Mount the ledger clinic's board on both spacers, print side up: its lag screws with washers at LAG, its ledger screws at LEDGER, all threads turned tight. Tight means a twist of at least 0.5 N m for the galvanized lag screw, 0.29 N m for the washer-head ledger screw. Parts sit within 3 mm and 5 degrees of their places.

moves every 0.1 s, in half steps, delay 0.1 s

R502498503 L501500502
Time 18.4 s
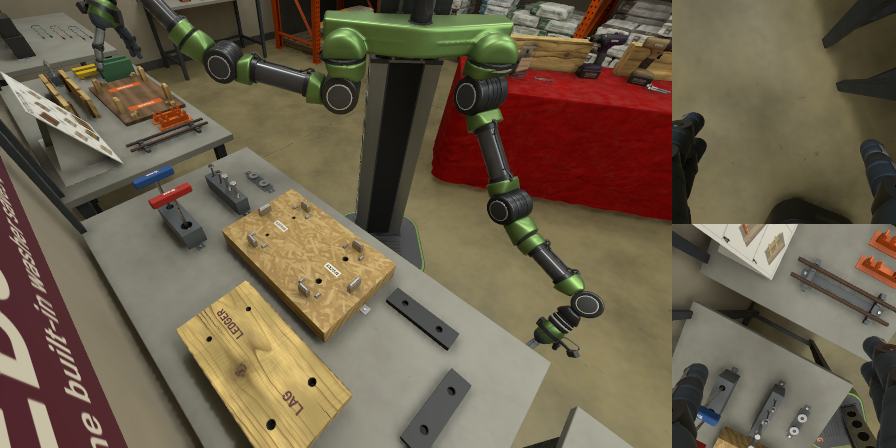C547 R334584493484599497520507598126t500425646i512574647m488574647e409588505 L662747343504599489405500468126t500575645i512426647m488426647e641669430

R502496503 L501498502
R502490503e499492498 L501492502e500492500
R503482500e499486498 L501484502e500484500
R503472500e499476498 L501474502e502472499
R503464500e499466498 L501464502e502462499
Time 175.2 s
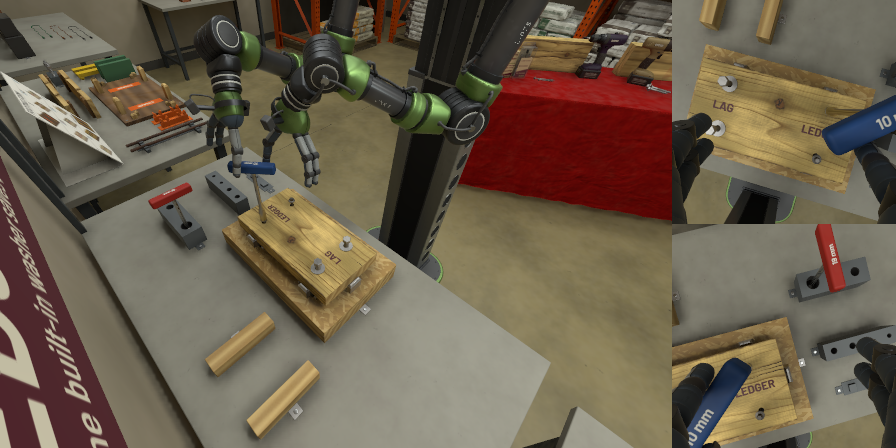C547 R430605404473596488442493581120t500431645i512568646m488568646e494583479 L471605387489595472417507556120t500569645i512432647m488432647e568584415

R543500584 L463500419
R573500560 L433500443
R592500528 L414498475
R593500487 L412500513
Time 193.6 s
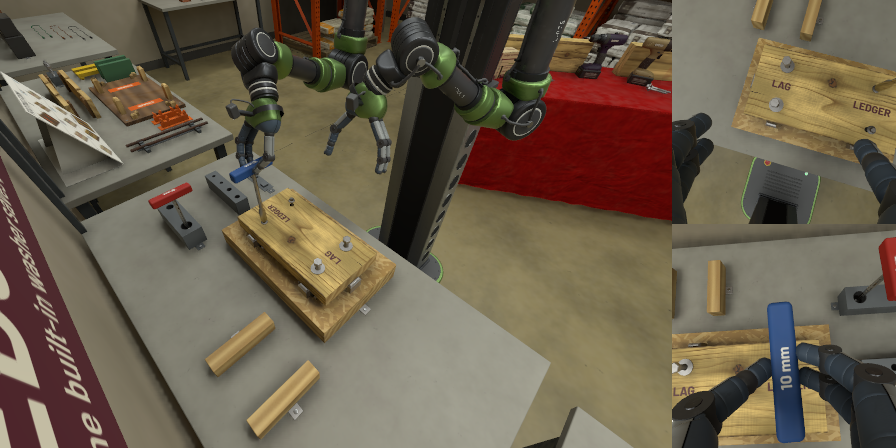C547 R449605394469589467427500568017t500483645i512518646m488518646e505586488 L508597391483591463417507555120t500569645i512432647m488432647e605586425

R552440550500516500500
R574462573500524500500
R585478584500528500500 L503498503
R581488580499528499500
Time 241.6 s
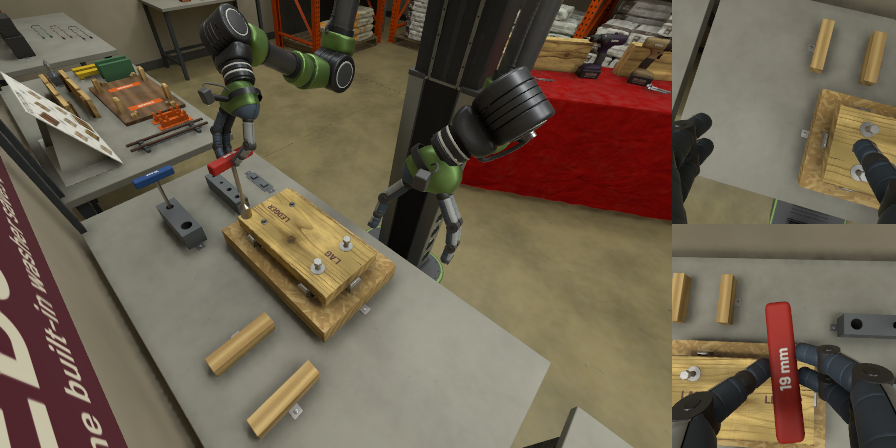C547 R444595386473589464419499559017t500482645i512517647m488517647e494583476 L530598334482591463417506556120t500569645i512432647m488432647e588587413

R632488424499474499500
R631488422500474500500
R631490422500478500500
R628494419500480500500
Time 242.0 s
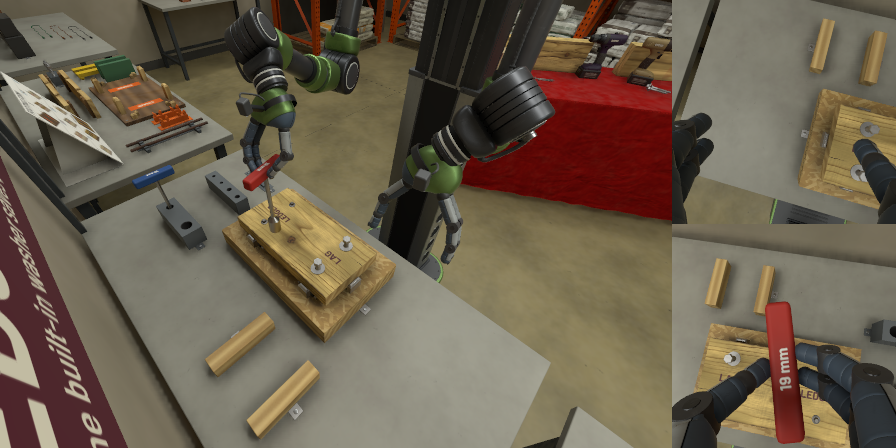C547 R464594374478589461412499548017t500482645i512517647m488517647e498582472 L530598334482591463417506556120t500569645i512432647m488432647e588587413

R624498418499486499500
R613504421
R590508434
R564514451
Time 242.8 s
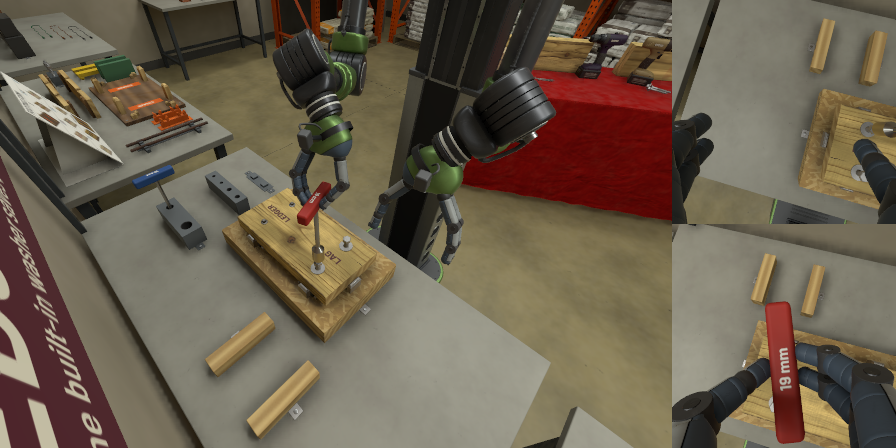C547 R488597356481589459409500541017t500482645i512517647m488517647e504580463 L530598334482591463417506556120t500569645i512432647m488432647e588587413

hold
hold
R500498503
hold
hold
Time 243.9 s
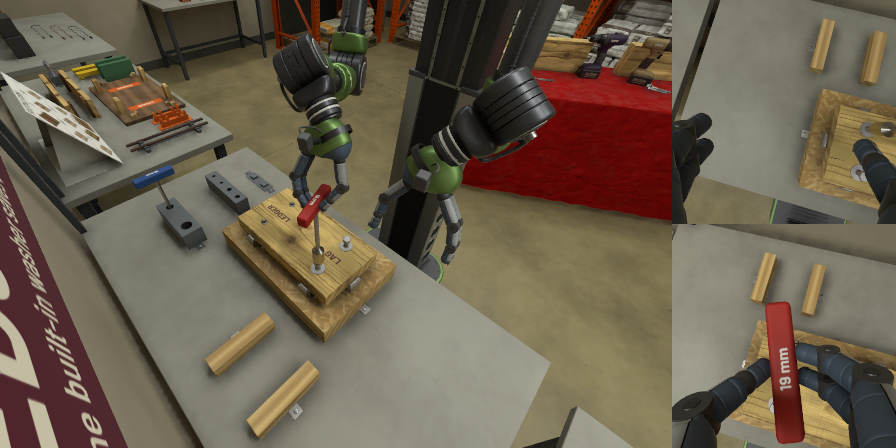C547 R488598356482589459409500541017t500482645i512517647m488517647e504580463 L530598334482591463417506556120t500569645i512432647m488432647e588587413

R499502507
R497508508500502500500
R497514508
R499516507
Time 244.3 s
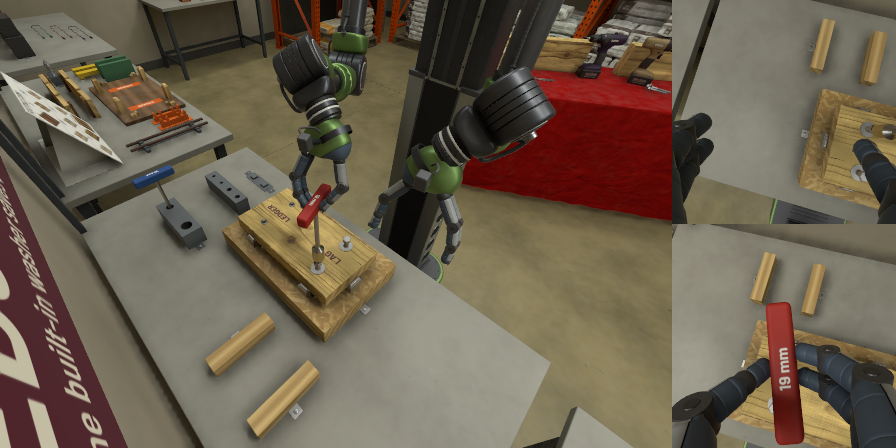C547 R488599356482589459409500541017t500482645i512517647m488517646e504580464 L530598334482591463417506556120t500569645i512432647m488432647e588587413

R500516506500502500500
R500514503
R500510503
hold
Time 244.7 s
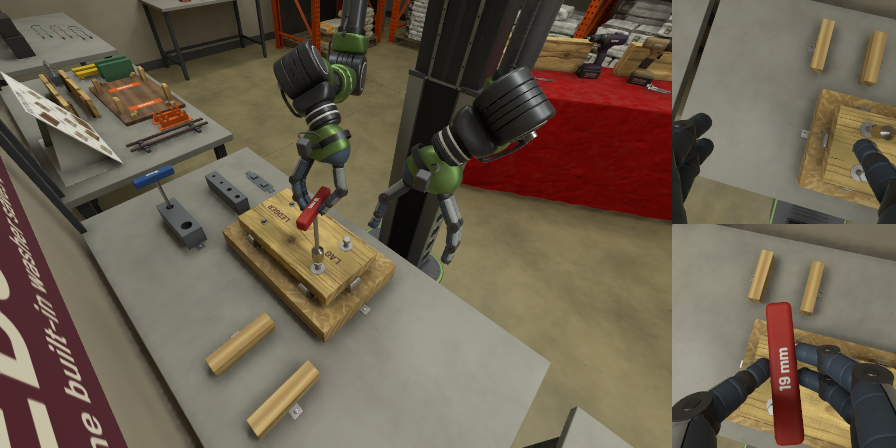C547 R488601356481589459409500542017t500482645i512517647m488517646e504581465 L530598334482591463417506556120t500569645i512432647m488432647e588587413

hold
R500508503
hold
hold
R500494503
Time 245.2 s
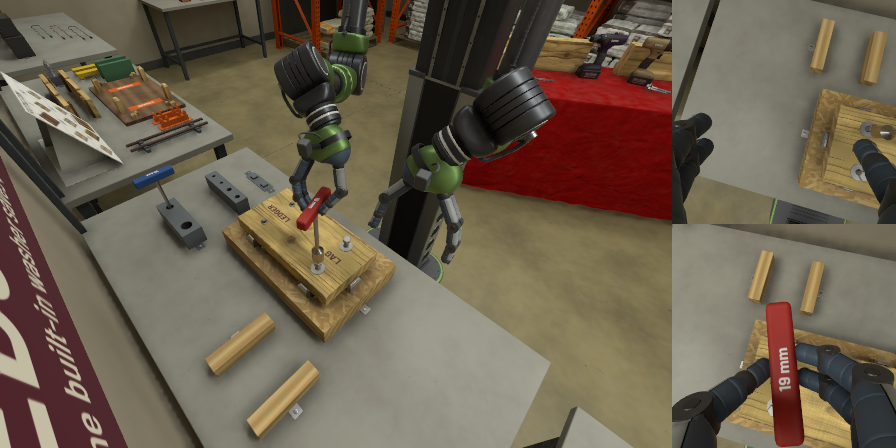C547 R488601356481589459409500542017t500483645i512517646m488517645e504581465 L530598334482591463417506556120t500569645i512432647m488432647e588587413

R500484503
R500476503
R500474500
R500484503
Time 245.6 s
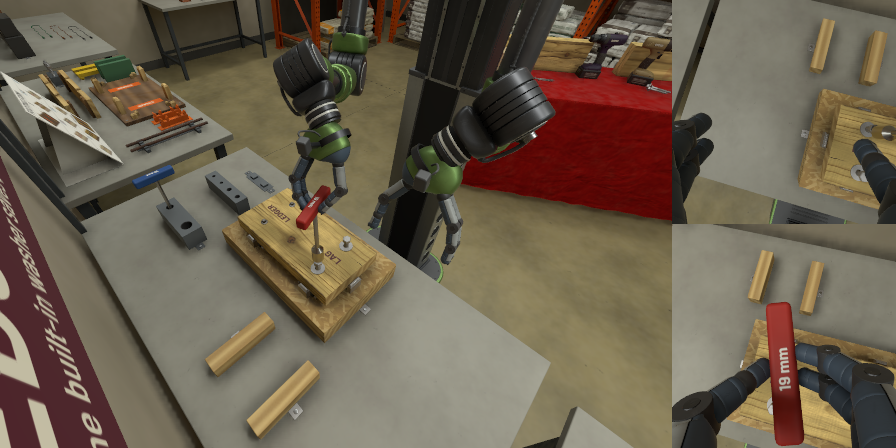C547 R488600356481590460409500542017t500482645i512517647m488517645e504580464 L530598334482591463417506556120t500569645i512432647m488432647e588587413

R501496504
R501502504
hold
hold
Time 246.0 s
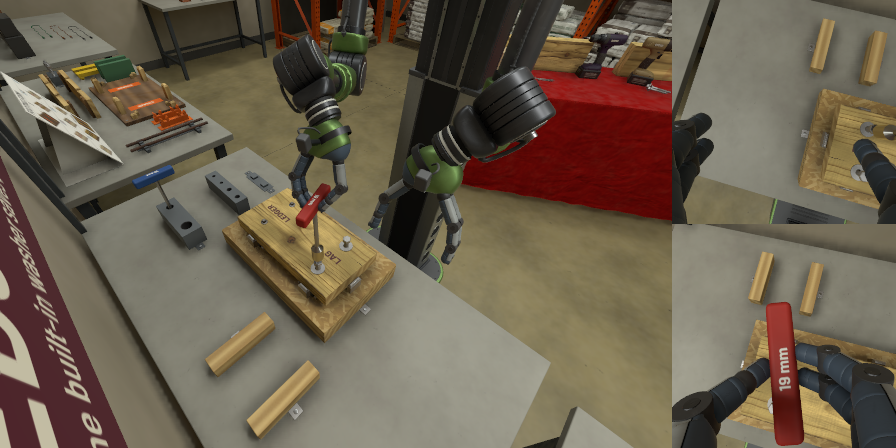C547 R488599356481589460409500542017t500482645i512517647m488517645e504580464 L530598334482591463417506556120t500569645i512432647m488432647e588587413

hold
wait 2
R501498499
R501502496
R501506493
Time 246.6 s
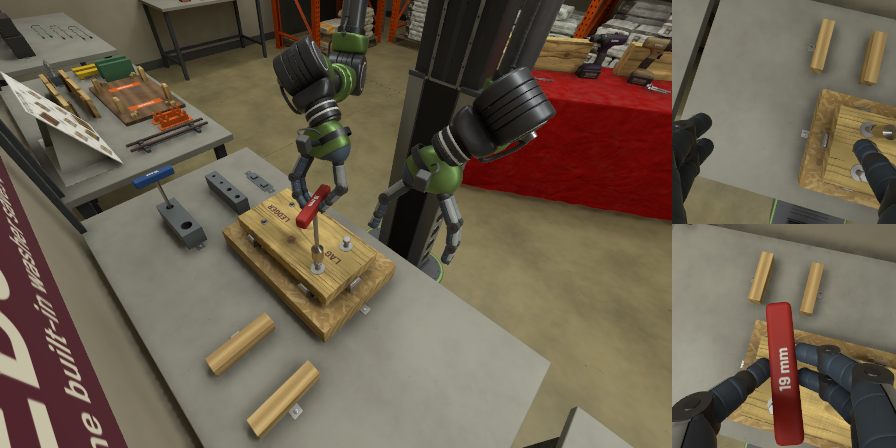C547 R488599356481590460409500542017t500482645i512517647m488517645e504580464 L530598334482591463417506556120t500569645i512432647m488432647e588587413

R501510496i500491497m500493498
R501512499
R501514501
R500510503
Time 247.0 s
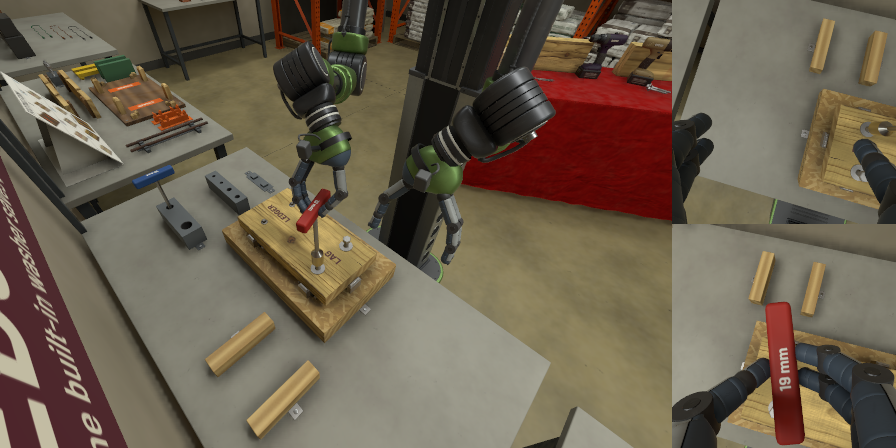C547 R488601355481589460409500542017t500482645i512517646m488517646e504580464 L530598334482591463417506556120t500569645i512432647m488432647e588587413

L501498504
R499500504500498500500
hold
hold
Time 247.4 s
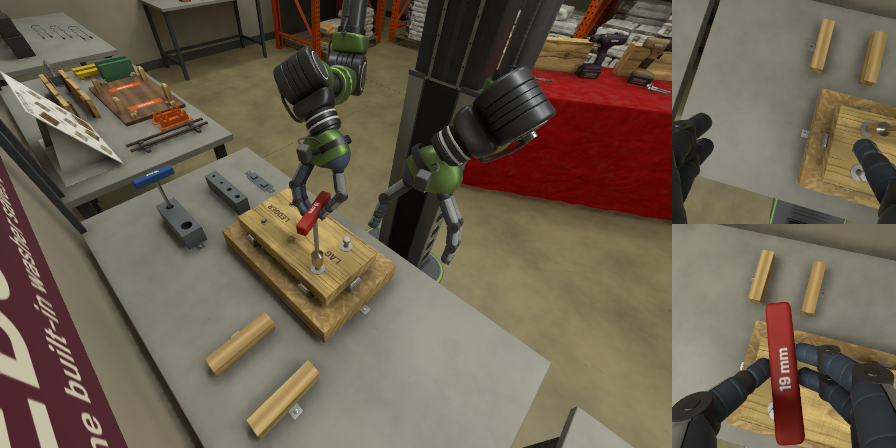C547 R488603355481590460409500542017t500482645i512517647m488517646e504580464 L530598334482591463417506556120t500569645i512432647m488432647e588587413

R500496503500500500500
R503498503
R503508503
R501516504
R501516504
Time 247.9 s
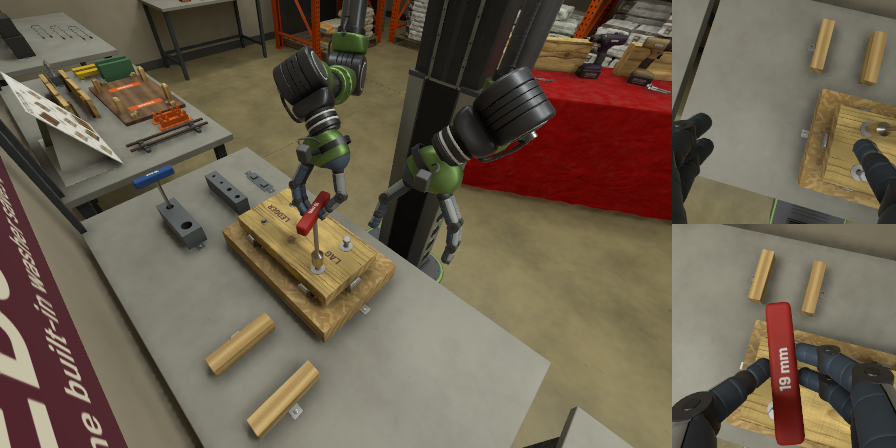C547 R488603355481590460409500542017t500482645i512517647m488517646e504580464 L530598334482591463417506556120t500569645i512432647m488432647e588587413

hold
R500502503
hold
hold
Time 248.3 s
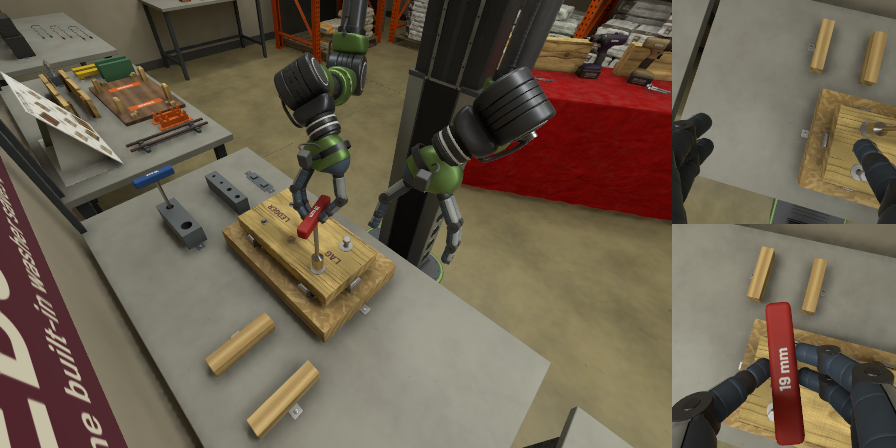C547 R488605355481590460409500542017t500482645i512517647m488517646e504580465 L530598334482591463417506556120t500569645i512432647m488432647e588587413

hold
Rt500505498i500495498m500496499
Rt500499500i500499500m500499500
Rt500498500i500502500m500502500
Rt500498500i500503500m500503500
Rt500497500i500504500m500504500
Rt500492500i500508500m500508500
Rt500484500i500516500m500516500
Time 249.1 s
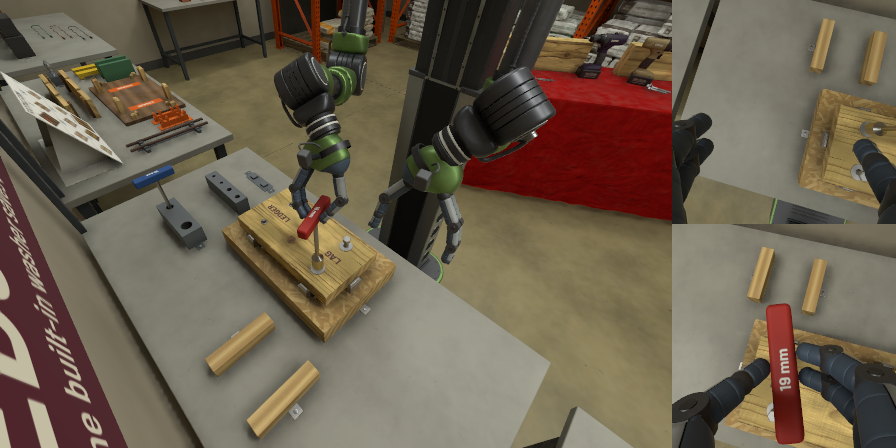C547 R488605355481590460409500542023t500479645i512519647m488520646e504580464 L530598334482591463417506556120t500569645i512432647m488432647e588587413

Rt500478500i500522500m500523501
Rt500474500i500527500m500528501
Rt500473500i500528500m500529500
Rt500473499i500528499m500527499
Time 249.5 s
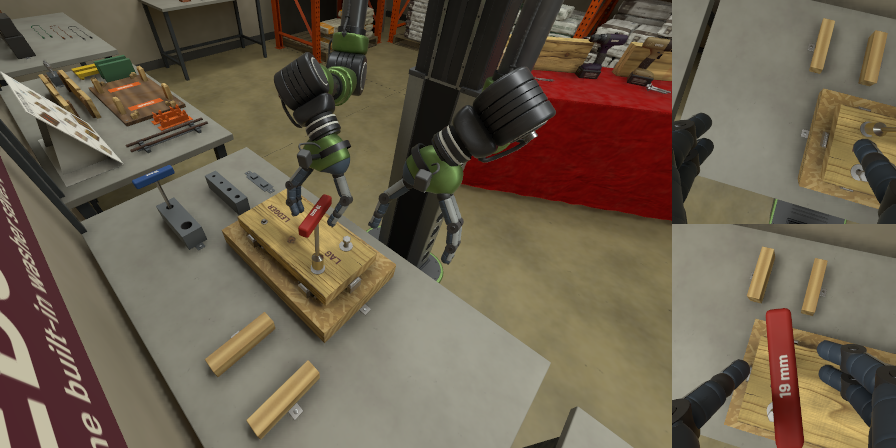C547 R488605355481590460409500542066t500458646i512540647m488541647e504580464 L530598334482591463417506556120t500569645i512432647m488432647e588587413

Rt500481499i500519499
Rm500509499
hold
Rt500499500
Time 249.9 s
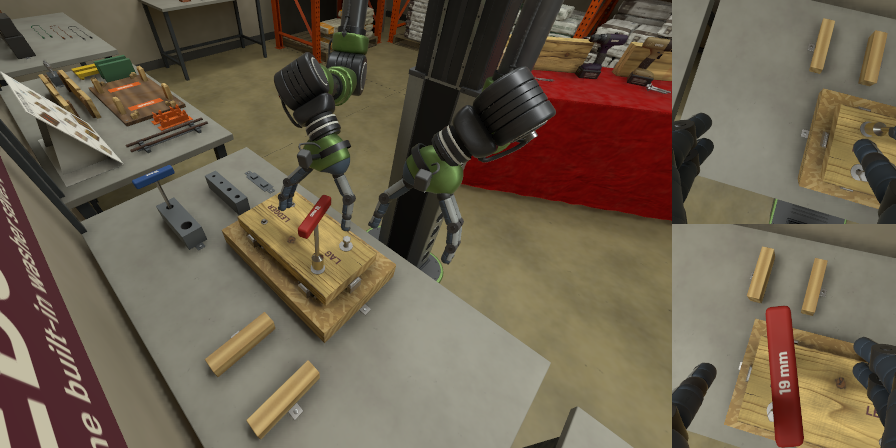C547 R488605355481590460409500542118t500432645i512567647m488567647e504580464 L530598334482591463417506556120t500569645i512432647m488432647e588587413

hold
hold
R500496503
R500486503
R500466503
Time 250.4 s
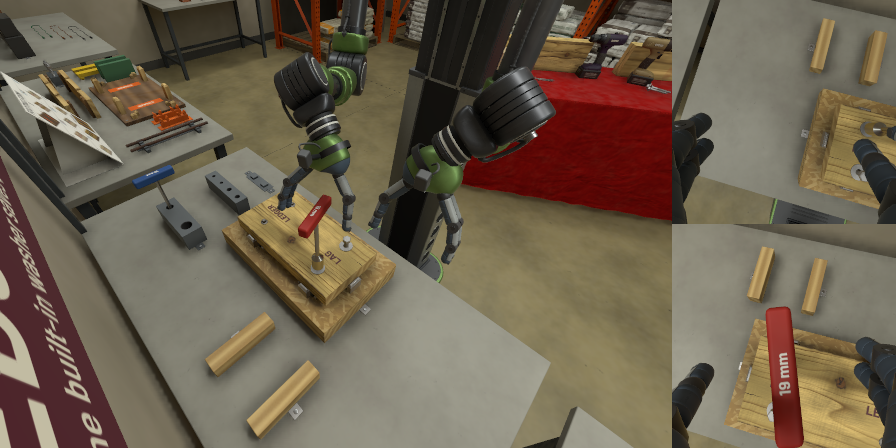C547 R488605355481590460409500542120t500431645i512568647m488568646e504580464 L530598334482591463417506556120t500569645i512432647m488432647e588587413

R496452510503506500500
R487448527506516500500
R478456544510528499500 L491498503
R470470558511538497500 L476496507501500499500
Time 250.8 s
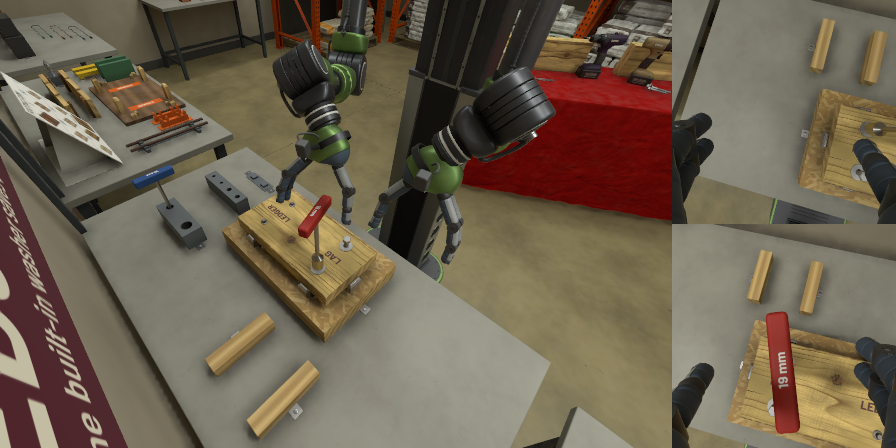C547 R487600356480590461410499544120t500431645i512568647m488568646e504580463 L530598334482591463417506556120t500569645i512432647m488432647e588587413

R467484566513544496500 L450494509504500496500
R462492570513546496500 L425492512509500494500
R461496572516546496500 L402492514511500492500
R460498570514546494500 L388490514513498490500
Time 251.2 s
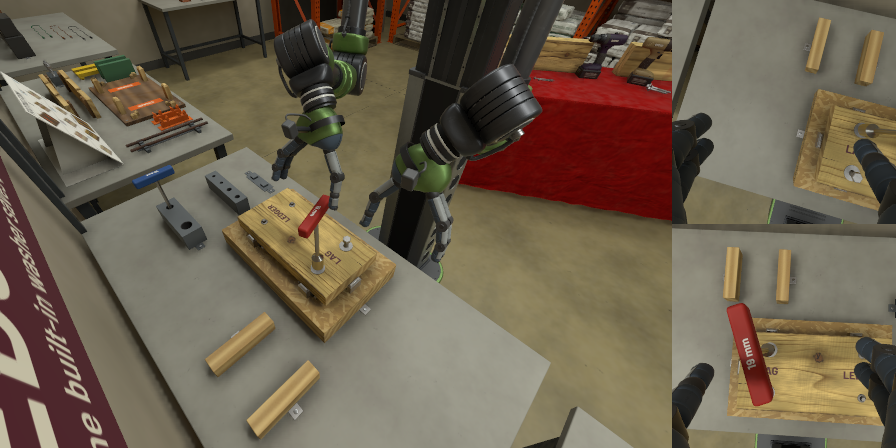C547 R482596365475593472421497562120t500431645i512568647m488568646e504581467 L524597335483592465417506556120t500569645i512432647m488432647e586586410

R464508563514542494500 L397502514511498492500
R471526553510536496500 L419524512509500494500
R481542541509526497500 L450540509506500497500
R491550525 L476546507
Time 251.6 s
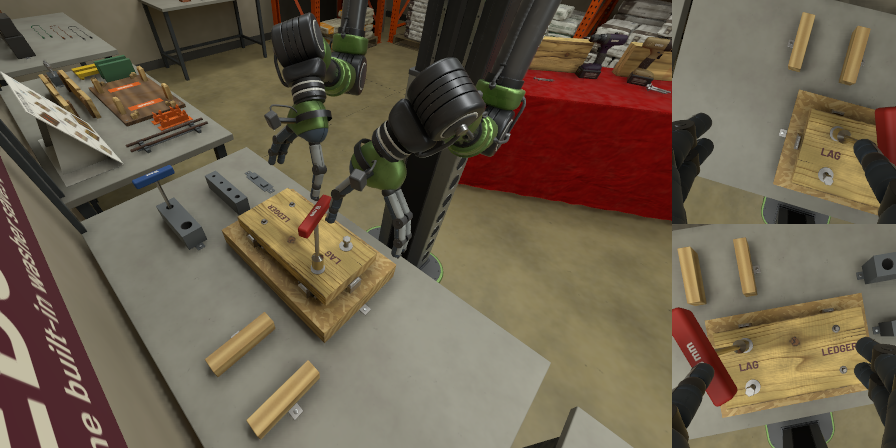C547 R476597375473595484437495577120t500431645i512568647m488568646e504583470 L509598337488595471417507556120t500569645i512432647m488432647e578584403

R507542513 L482538504
R528528509 L470524501
R547514502 L455512502
R557504492 L443502511
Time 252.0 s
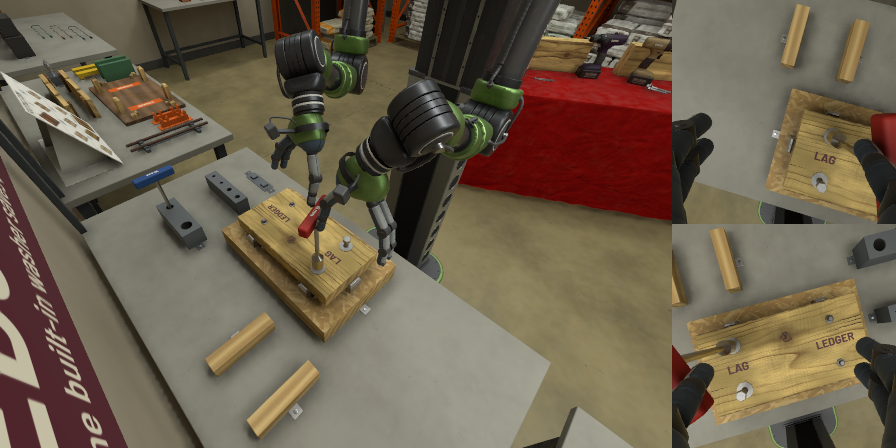C547 R476604378472595489442493581120t500431645i512568647m488568646e506584474 L504604337489595472417507556120t500569645i512432647m488432647e577584403

R557502478 L443500525
R556502465t500493498 L447500540t500510497
R544502462t500489497 L460500542t500513496
R531502469t500485496 L474500536t500517495
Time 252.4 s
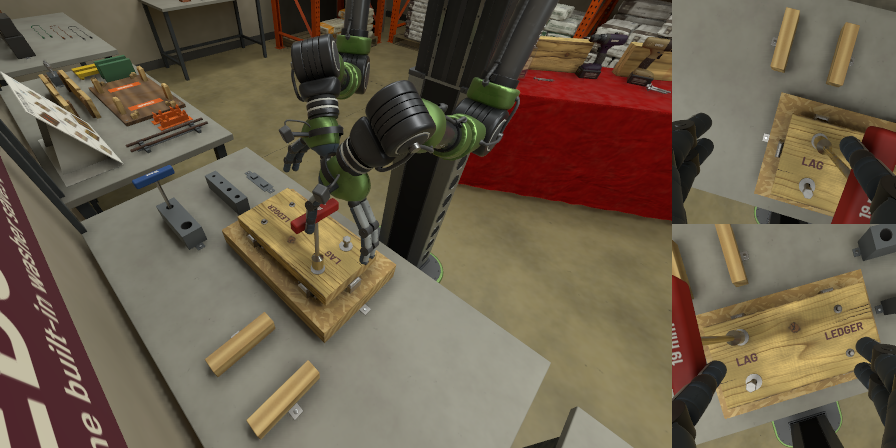C547 R483605376472595489443493582109t500442648i512568647m488568646e507584474 L497605339489595472417507556108t500557649i512432647m488432647e574583402

Rt500480495 Lt500520494
Rt500476493 L491502520t500522493
Rt500475492 Lt500524492
R503496494t500474491 Lt500522492
